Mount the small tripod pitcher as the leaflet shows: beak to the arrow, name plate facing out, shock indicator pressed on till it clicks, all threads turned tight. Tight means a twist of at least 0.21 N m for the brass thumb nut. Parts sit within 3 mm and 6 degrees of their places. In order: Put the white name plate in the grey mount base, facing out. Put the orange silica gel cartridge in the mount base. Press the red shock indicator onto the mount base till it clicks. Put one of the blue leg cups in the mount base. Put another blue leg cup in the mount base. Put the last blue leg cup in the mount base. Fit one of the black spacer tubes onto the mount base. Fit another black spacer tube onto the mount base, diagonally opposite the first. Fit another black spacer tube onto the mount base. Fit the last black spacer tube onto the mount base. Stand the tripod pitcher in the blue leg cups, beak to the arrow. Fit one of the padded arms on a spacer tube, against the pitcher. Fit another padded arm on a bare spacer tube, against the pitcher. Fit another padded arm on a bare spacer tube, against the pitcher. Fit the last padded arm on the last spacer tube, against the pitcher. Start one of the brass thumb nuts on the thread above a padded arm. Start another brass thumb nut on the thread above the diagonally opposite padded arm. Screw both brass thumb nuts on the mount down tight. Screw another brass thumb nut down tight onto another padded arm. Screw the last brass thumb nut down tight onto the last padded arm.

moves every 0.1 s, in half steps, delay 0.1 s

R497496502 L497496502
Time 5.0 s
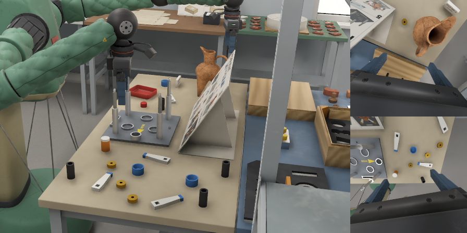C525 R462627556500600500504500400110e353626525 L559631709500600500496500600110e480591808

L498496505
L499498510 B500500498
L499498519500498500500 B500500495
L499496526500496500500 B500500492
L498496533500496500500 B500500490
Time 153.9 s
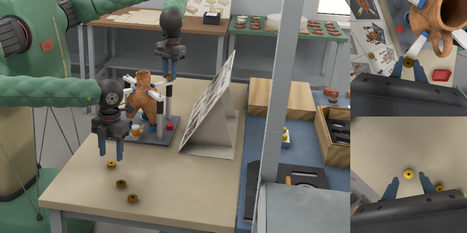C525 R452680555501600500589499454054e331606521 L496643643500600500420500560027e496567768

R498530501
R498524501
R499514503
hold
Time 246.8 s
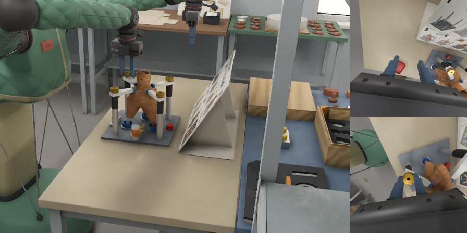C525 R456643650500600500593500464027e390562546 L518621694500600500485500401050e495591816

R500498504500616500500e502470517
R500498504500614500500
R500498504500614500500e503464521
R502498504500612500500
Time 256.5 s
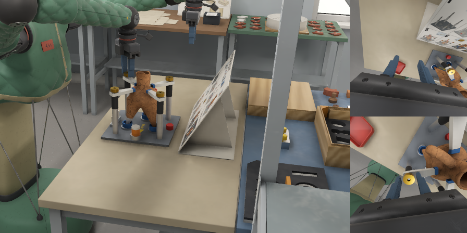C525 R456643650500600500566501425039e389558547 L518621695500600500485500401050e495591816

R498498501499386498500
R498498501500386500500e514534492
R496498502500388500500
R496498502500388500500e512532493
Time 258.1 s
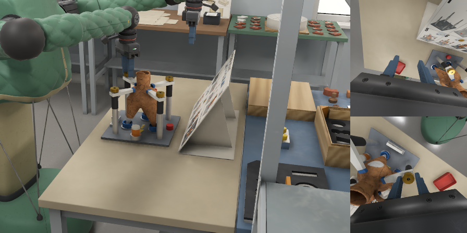C525 R456643650500600500443500582028e394580541 L518621695500600500485500401050e495591816

hold
hold
R496496502500532500500
R496496502500568500500e502490504
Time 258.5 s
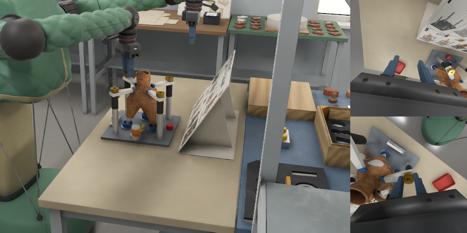C525 R456643650500600500444500583027e394580541 L518621695500600500485500401050e495591816

R496496502500592500500
R496496502500604500500e501484506
R496496502500612500500e499478507
R496496502500616500500
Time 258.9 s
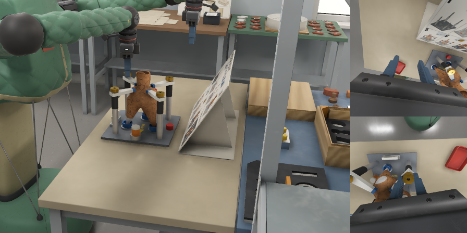C525 R456643650500600500509500600027e393576542 L518621695500600500485500401050e495591816

R497496504500614500500e502480508
R497496504500614500500
R497496504500614500500e500474509
R497496504500616500500
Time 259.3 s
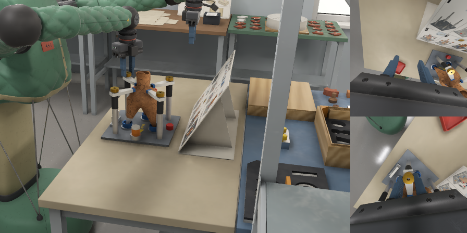C525 R456643650500600500579500561027e392571543 L518621695500600500485500401050e495591816

R497496504500616500500e501474511
R498496505500614500500
R498496505500614500500e503474514
R498496505500616500500
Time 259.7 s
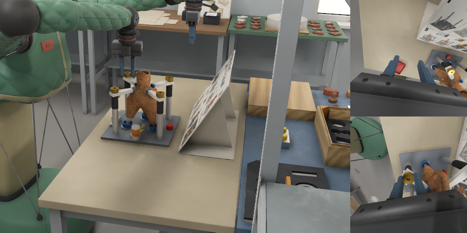C525 R456643650500600500599500483027e391565545 L518621695500600500485500401050e495591816

R500496504500614500500e503474514
R500496504500614500500e502468517
R500496504500614500500
R500496504500616500500e503470519
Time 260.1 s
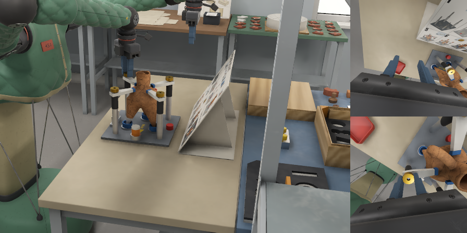C525 R456643650500600500554500416027e389558547 L518621695500600500485500401050e495591816

R502496504500614500500
R502496504500612500500e503466521
R502496504500614500500
R501496502500616500500e502462524
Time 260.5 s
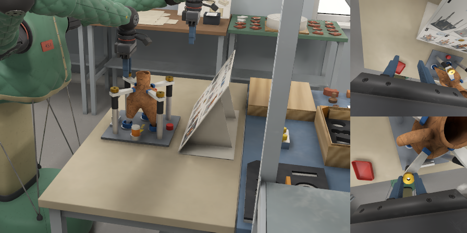C525 R456643650500600500475500403027e388551551 L518621695500600500485500401050e495591816

R501496502500614500500
R501496502500612500500e502460529
R501496502500612500500
R501496502500610500500e502458533
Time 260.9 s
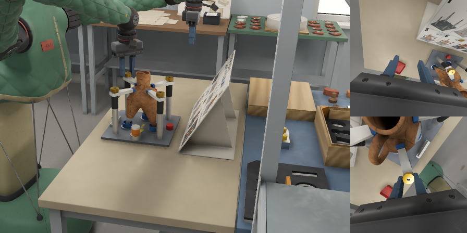C525 R456644650500600501407500463027e386540557 L518621695500600500485500401050e495591816

R500496500500594500500
R500496500498574501512
R500496500498544501500
hold
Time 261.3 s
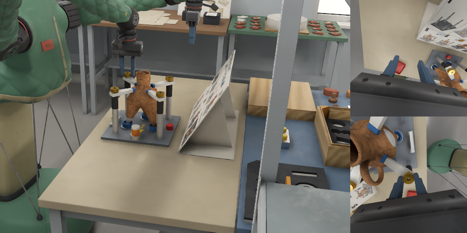C525 R456643650500600500401500514038e385534561 L518621695500600500485500401050e495591816

hold
R496498500500494500500
R496498500499468498500
R498498501500436500500e515532482
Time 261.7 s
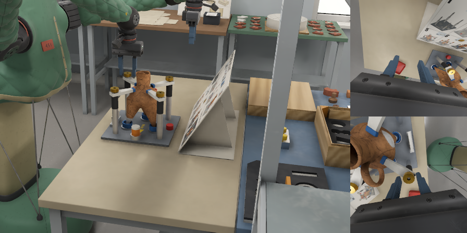C525 R456643650500600500401500513039e385533562 L518621695500600500485500401050e495591816

R498498501500410500500
R498498501500394500500e519550472
R497498499500390500500
R497498499500384500500e518552474
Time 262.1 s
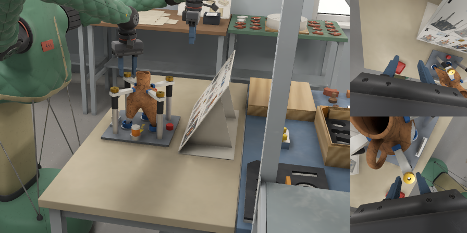C525 R456643650500600500415500448039e386540557 L519621695500600500485500401050e495591816

R498498501500386500500
R498498501500386500500e518546479
R498498501500388500500
R498498501500384500500e516542484
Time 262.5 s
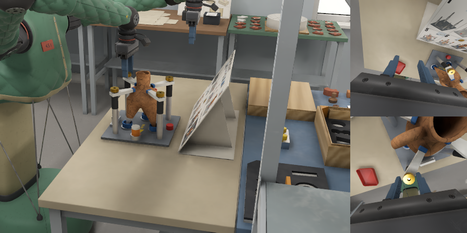C525 R456643650500600500480500402039e388550551 L518621695500600500485500401050e495591816

R498498501500384500500
R498498501500386500500e514536488
R498498501500386500500
R498496501500386500500e515538490
